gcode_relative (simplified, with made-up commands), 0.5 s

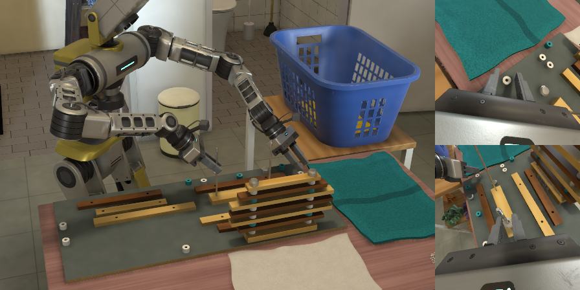R 502 -130 133, 60 38 -70, 54 -84 0, 19. L 677 126 57, 72 -4 -69, -6 -100 0, 33. Base. Camera 1239 -1577 1112, -40 78 -49, 89 46 1

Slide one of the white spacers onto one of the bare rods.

T1 G91 G1 X-0.8 Y0.4 Z-71.7 A0.0 B0.0 C0.0 S12.8
